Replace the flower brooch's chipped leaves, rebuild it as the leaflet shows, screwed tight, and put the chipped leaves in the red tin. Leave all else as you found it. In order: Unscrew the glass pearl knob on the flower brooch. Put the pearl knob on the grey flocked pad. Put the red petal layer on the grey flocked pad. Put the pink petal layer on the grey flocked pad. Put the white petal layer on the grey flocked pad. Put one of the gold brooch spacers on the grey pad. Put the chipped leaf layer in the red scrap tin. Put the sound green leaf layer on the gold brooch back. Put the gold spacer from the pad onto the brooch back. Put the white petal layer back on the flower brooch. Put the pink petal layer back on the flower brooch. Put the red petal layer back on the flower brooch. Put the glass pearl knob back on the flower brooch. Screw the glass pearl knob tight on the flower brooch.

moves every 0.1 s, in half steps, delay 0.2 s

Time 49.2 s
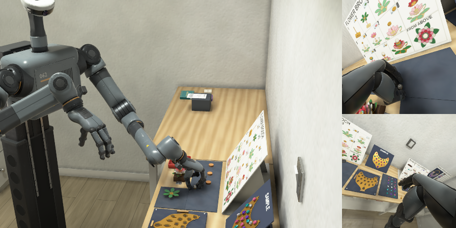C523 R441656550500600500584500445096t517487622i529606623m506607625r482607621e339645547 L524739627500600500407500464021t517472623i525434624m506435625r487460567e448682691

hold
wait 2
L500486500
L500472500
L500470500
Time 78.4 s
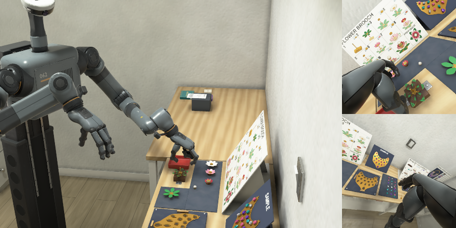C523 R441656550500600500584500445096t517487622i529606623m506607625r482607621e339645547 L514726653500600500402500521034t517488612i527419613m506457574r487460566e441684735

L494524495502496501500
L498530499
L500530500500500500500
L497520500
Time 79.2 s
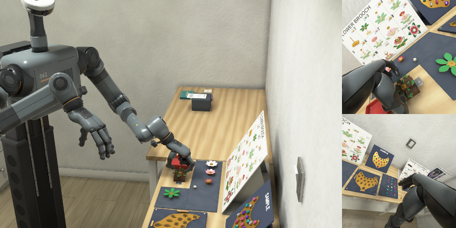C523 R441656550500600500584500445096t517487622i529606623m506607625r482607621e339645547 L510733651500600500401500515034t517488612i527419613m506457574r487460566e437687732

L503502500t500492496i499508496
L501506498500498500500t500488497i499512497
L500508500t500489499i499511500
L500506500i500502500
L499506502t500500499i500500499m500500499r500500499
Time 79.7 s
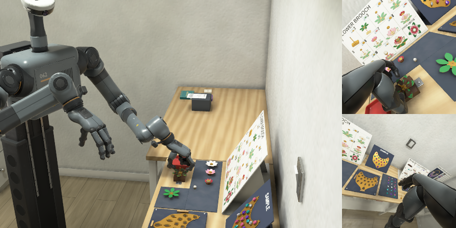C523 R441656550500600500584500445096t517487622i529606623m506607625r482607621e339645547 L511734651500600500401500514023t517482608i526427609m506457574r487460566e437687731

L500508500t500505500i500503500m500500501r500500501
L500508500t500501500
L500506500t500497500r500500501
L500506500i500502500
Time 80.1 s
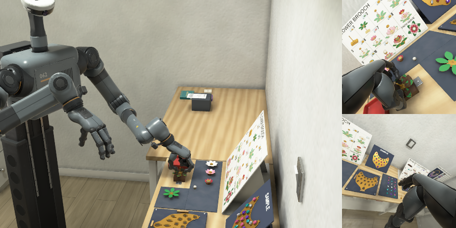C523 R441656550500600500584500445096t517487622i529606623m506607625r482607621e339645547 L511736651500600500401500514016t517477607i526431609m506457574r487460566e437688731

L500508500t500495500
L500508500t501500500i500502499m500500499r500500499
L499506502t501500500i500503499m500500497r500500497
L499500502t500500499
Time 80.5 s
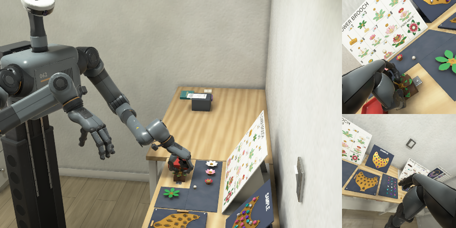C523 R441656550500600500584500445096t517487622i529606623m506607625r482607621e339645547 L511737651500600500401500514012t517474608i526435609m506457575r487460567e437688731

Lm500500497r500500497
Lt500499500m500500497r500500497
Lt500499500m500500497
Lt500499500r500499498
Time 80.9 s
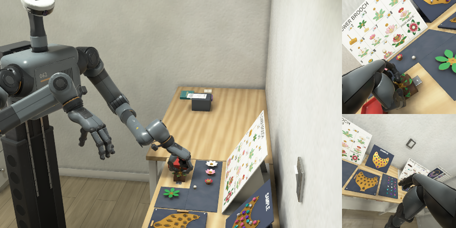C523 R441656550500600500584500445096t517487622i529606623m506607625r482607621e339645547 L511737651500600500401500514009t517473607i525438608m506456572r487460564e437688731

Lt500499500
Li500497501m500500505r500500505
L498498499
hold
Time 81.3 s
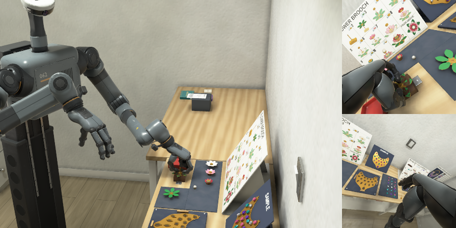C523 R441656550500600500584500445096t517487622i529606623m506607625r482607621e339645547 L511737651500600500401500514008t518472607i525438608m506456569r487459561e437688731

L500498500
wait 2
L500500500i500501500
Lt500496501i500505500
hold
Lt500496500i500505500
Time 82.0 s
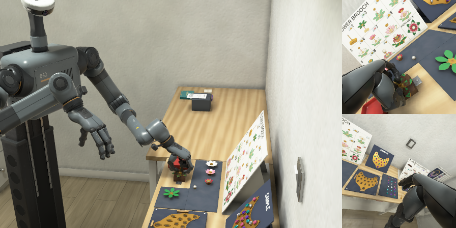C523 R441656550500600500584500445096t517487622i529606623m506607625r482607621e339645547 L511737651500600500401500514009t518472607i526435609m506456574r487459567e437688731

Li500505500
Li500505500
Lt500498500i500505500
Lt500497500i500505500
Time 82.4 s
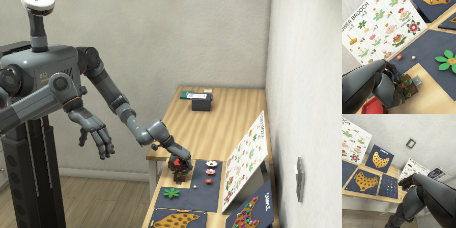C523 R441656550500600500584500445096t517487622i529606623m506607625r482607621e339645547 L511737651500600500401500514002t518467608i525441609m506456574r487459567e437688731

Lt499500500i500501499
Lt500499499i500502498m500500498r500500498
Lm500500497r500500497
Lt501496499i500503499
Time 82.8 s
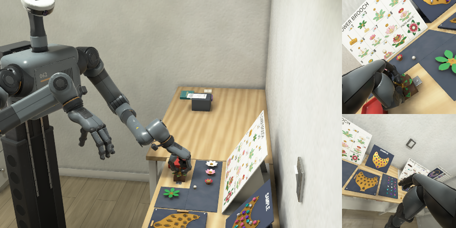C523 R441656550500600500584500445096t517487622i529606623m506607625r482607621e339645547 L511737651500600500401500514000t517467608i525445610m506456574r487459567e437688731

Lm500500497r500500497
hold
Lm500500498
Li500504498
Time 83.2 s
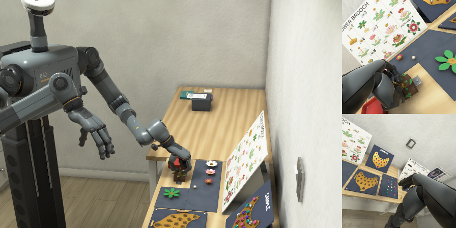C523 R441656550500600500584500445096t517487622i529606623m506607625r482607621e339645547 L511737651500600500401500514000t517467608i525445609m506456571r487459563e437688731

L500492500
L500480500
L500466500
L500456500
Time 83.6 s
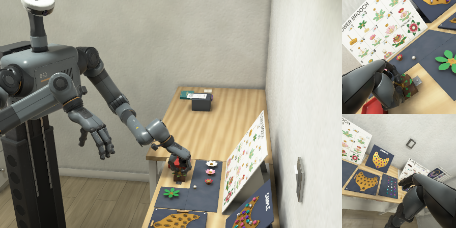C523 R441656550500600500584500445096t517487622i529606623m506607625r482607621e339645547 L511736651500600500401500514000t517467608i525445610m506456569r487459562e437688731

L503462492500502500500
L507476483500504500500
L515488466500508500500
L522496449500514500500
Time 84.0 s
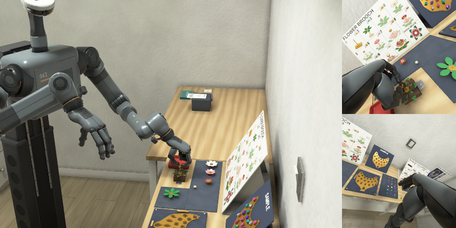C523 R441656550500600500584500445096t517487622i529606623m506607625r482607621e339645547 L511728651500600500401500515000t517467608i525445610m506456569r487459562e438687731

L527500431500520500500
L530502421500522500500
L534504416500524500500
L535508414498524499500
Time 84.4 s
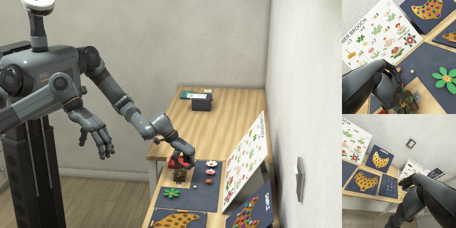C523 R441656550500600500584500445096t517487622i529606623m506607625r482607621e339645547 L515727640500600500403500525000t517467608i525445610m506456569r487459562e444686723

L533520420498522499500e536476437
L528536427498522499500
L523544440498518499500
L516548457498512499500
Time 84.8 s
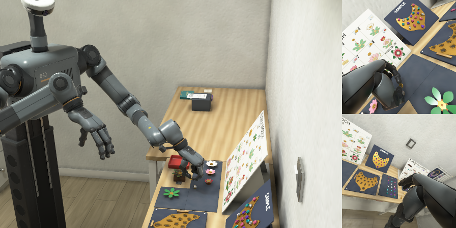C523 R441656550500600500584500445096t517487622i529606623m506607625r482607621e339645547 L523730621500600501409499541000t517467608i525445610m506456569r487459562e453681708

L509542477498506499500
L503530492
L500518500
hold
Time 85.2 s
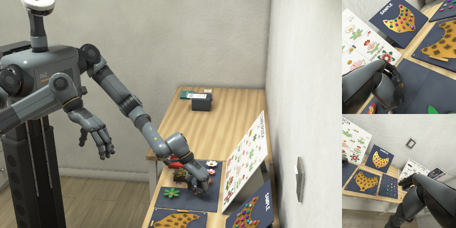C523 R441656550500600500584500445096t517487622i529606623m506607625r482607621e339645547 L527739611500600501413500550000t517467608i525445610m506456569r487459562e455678697

hold
hold
L500502500500502500500
L500506500
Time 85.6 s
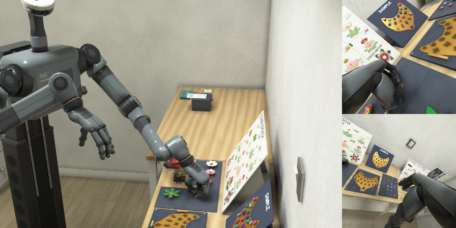C523 R441656550500600500584500445096t517487622i529606623m506607625r482607621e339645547 L527742611500600500413500550000t517467608i525445610m506456569r487459562e454679696

L502508501
L500510500
hold
L500498500
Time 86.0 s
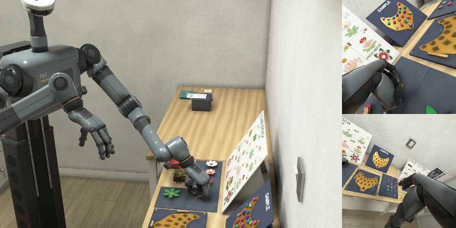C523 R441656550500600500584500445096t517487622i529606623m506607625r482607621e339645547 L527743611500600500414500551000t517467608i525445610m506456569r487459562e454679696

hold
hold
hold
hold
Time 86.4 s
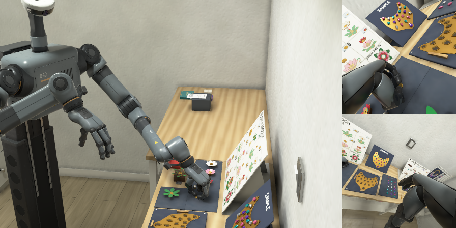C523 R441656550500600500584500445096t517487622i529606623m506607625r482607621e339645547 L527743611500600500414500551000t517467608i525445609m506456569r487459562e454679696

hold
Lt501497498i500502499r500500499
Lt500499500i500501500r500500499
Lt500501500i500499500r500500501
L497500500t500502500i500498500r500500501
Lt500503500i500497500
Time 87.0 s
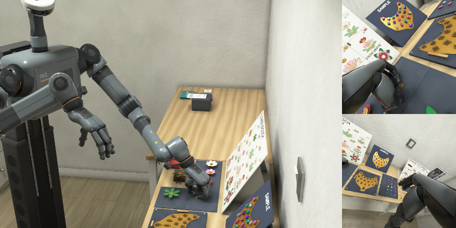C523 R441656550500600500584500445096t517487622i529606623m506607625r482607621e339645547 L527743611500600500414500551000t517467608i525445610m506456569r487459561e454679696

L500500500t500506500i501492500m500500502r500500502
Lt500506499i501491499m500500504r500500503
L500500500t500503499m500500504r500500503
Lm500500503r500500502
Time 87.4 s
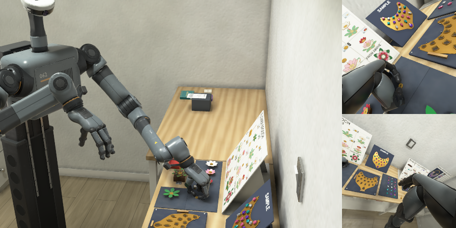C523 R441656550500600500584500445096t517487622i529606623m506607625r482607621e339645547 L527743611500600500414500551006t517471608i525440610m506456570r487459563e454679696

Lr500500502
Lm500500501
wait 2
L500490500t500504500i500496500
L499478502t500509500i501491500
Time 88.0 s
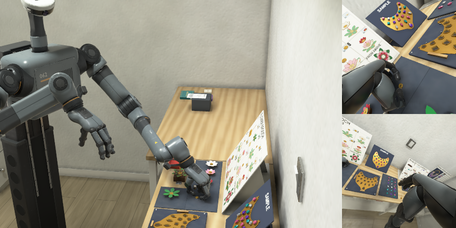C523 R441656550500600500584500445096t517487622i529606623m506607625r482607621e339645547 L527743611500600500414500551011t517473607i526435609m506457574r487460567e454679696

L496464512499496502500t500512503i501486503
L490454525499492502500t500513505i501488505
L480448545500488500500
L473450565500482500500i500497502
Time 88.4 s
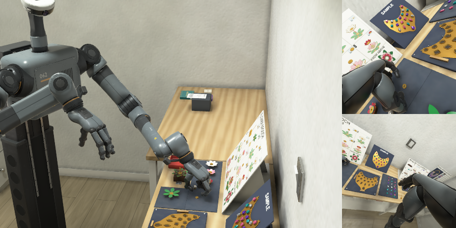C523 R441656550500600500584500445096t517487622i529606623m506607625r482607621e339645547 L526737612500600500413500549026t517483609i527424611m506457574r487459567e455679698

L466458581502478501500
L465470590502476501500
L462486594502474501500
L462496591502474501500e458514568
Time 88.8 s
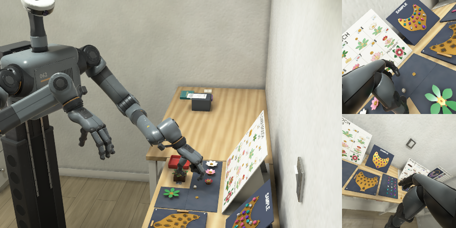C523 R441656550500600500584500445096t517487622i529606623m506607625r482607621e339645547 L520727628500600499407500536035t517489612i527419614m506457574r487459567e451683712

L467500580502478501500e462508559
L474504567502480501500e466506547
L480514545502486501500
L490524525
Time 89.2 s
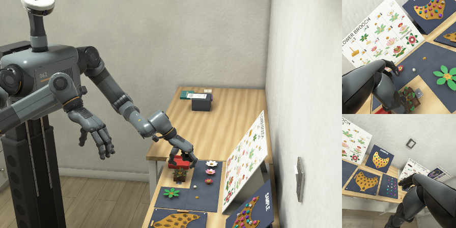C523 R441656550500600500584500445096t517487622i529606623m506607625r482607621e339645547 L512726646500600499402500519035t517489612i527419614m506457574r487459567e442686728

L496538509500498500500
L499550502
L500544500
L499532502
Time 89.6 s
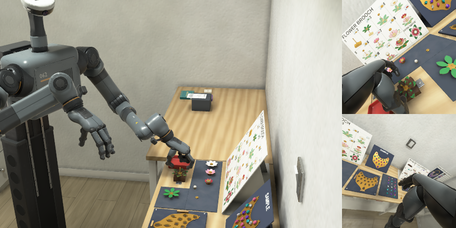C523 R441656550500600500584500445096t517487622i529606623m506607625r482607621e339645547 L510732651500600499401500514035t517489612i527419614m506457574r487459567e437687732

L499518502
hold
hold
hold
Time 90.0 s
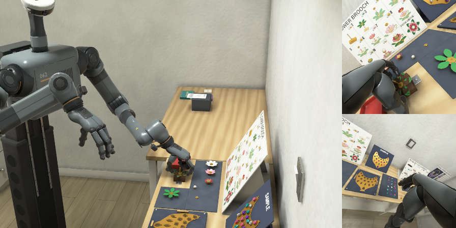C523 R441656550500600500584500445096t517487622i529606623m506607625r482607621e339645547 L510738651500600499401500514035t517489612i527419614m506457574r487459567e436688731

L500500500t500494495i500505495
Lt500488495i499511495
Lt500488496i499511496
Lt500490499i499510499
Lt500500499i500501499
Lt501499499i500502499m500500498r500500497
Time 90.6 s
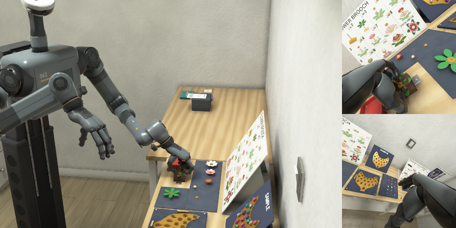C523 R441656550500600500584500445096t517487622i529606623m506607625r482607621e339645547 L510738651500600499401500514022t517481608i526427609m506457574r487459567e436688731

Lt501498499m500500497
Lr500500497
Lm500500497r500500497
hold
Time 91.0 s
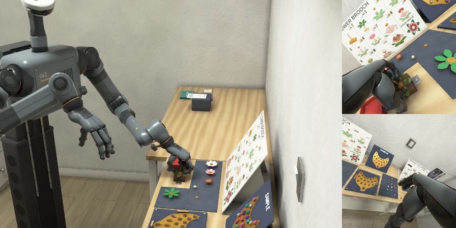C523 R441656550500600500584500445096t517487622i529606623m506607625r482607621e339645547 L510738651500600499401500514021t517480608i526429608m506456573r487459565e436688731

hold
L500490500
L500474500503500500500
L500460500
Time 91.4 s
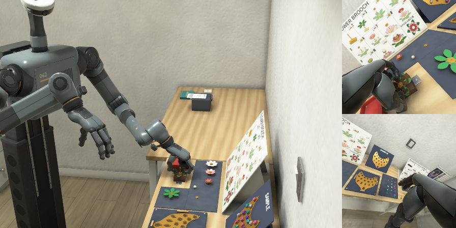C523 R441656550500600500584500445096t517487622i529606623m506607625r482607621e339645547 L510738651500600499401500514021t517480608i526428609m506456570r487459562e436688731

L500454500
L500464503500502500500
L501478508500506500500
L500490520499512502500
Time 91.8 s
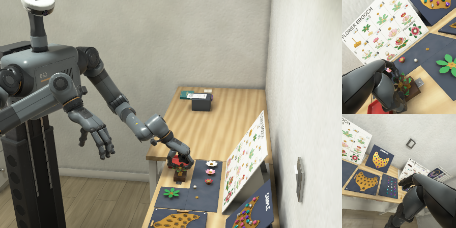C523 R441656550500600500584500445096t517487622i529606623m506607625r482607621e339645547 L510730652500600500401500514021t517480608i526428609m506456570r487459562e437688731

L500498527499518502500e501482543
L500500534500524500500
L501500540500528500500
L500500544500532500500
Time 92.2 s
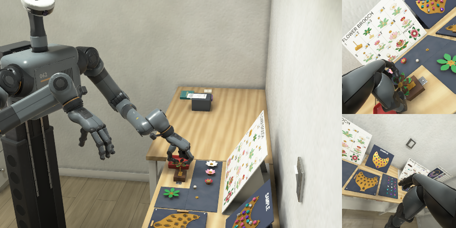C523 R441656550500600500584500445096t517487622i529606623m506607625r482607621e339645547 L510728655500600500403500523021t517480608i526428609m506456570r487459562e437685737

L501500547499534502500
L501500550499532502500
L499500549500532500500
L501500547500532500500
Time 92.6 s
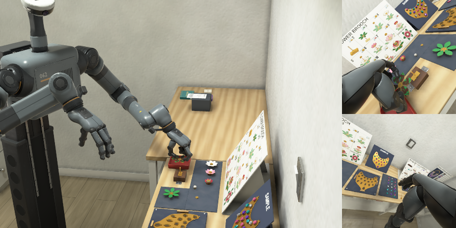C523 R441656550500600500584500445096t517487622i529606623m506607625r482607621e339645547 L510728665500600500411500545021t517480608i526428609m506456570r487459562e436678750

L501502543499530502500
L501520536499526502500
L501536530500520500500
L499540522500514500500
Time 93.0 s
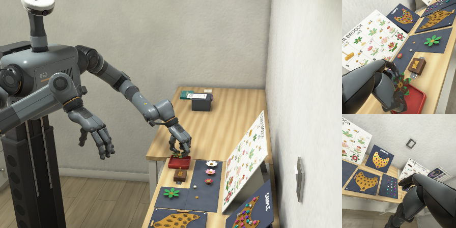C523 R441656550500600500584500445096t517487622i529606623m506607625r482607621e339645547 L510728675500600500425500566021t517480608i526428609m506456570r487459562e437668761

L501534516500510500500
L500520507
hold
hold
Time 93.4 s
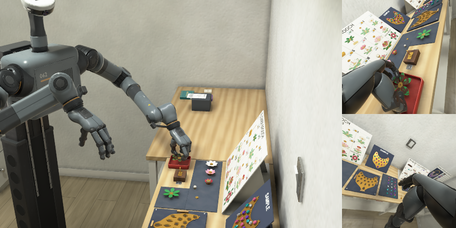C523 R441656550500600500584500445096t517487622i529606623m506607625r482607621e339645547 L511736680500600500433500574021t517480608i526428609m506456570r487459562e437665763

hold
L502508501
L503516502
L503518502
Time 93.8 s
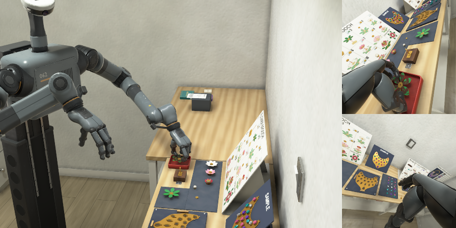C523 R441656550500600500584500445096t517487622i529606623m506607625r482607621e339645547 L510737680500600500433500575021t517480608i526428609m506456570r487459562e437665763

L503516502500502500500
L503514502
L502510501
hold
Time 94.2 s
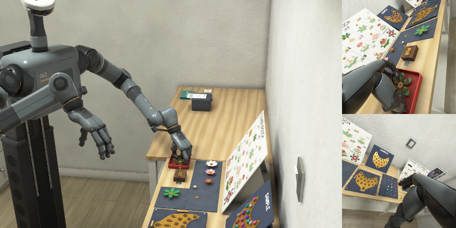C523 R441656550500600500584500445096t517487622i529606623m506607625r482607621e339645547 L511741681500600500434500575021t517480608i526428609m506456570r487459562e438666762

L500502500
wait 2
L500498500m500500499
Lt500500501i500500501m500500501r500500501
L500496500t500505504i500494504m500500503r500500503
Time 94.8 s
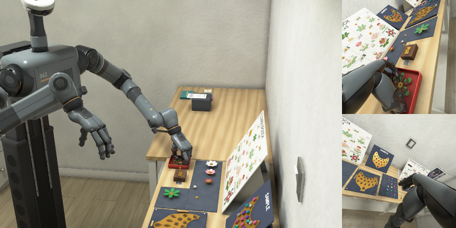C523 R441656550500600500584500445096t517487622i529606623m506607625r482607621e339645547 L511742681500600500434500575021t517480608i526428609m506456570r487459562e438667762

L500494500t500509504i501490505m500500505r500500505
L500494500t500509504i501490505
L500494500i501492503
L500494500
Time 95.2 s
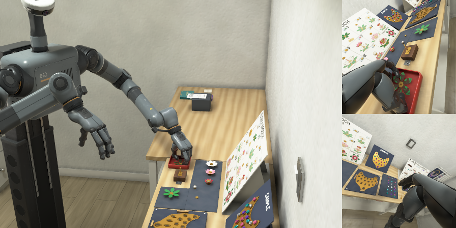C523 R441656550500600500584500445096t517487622i529606623m506607625r482607621e339645547 L512741681500600500434500575027t517484611i527423612m506457572r487460565e438666762

L500494500i500499500
Li500502499
hold
hold
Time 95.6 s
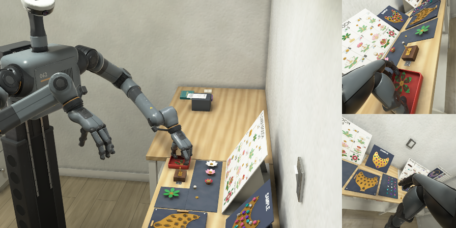C523 R441656550500600500584500445096t517487622i529606623m506607625r482607621e339645547 L511740681500600500434500575037t517490613i527416615m506456574r487459567e438666762

L500488500
L500476500
L499462494
L498454486499502502500
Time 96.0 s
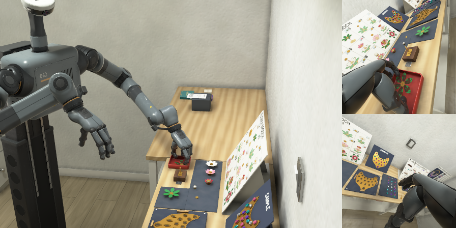C523 R441656550500600500584500445096t517487622i529606623m506607625r482607621e339645547 L512738681500600500434500575036t517490613i527418614m506456574r487459567e438665763

L497454473
L494460457500504500500
L490476439500506500500
L489492426500506500500
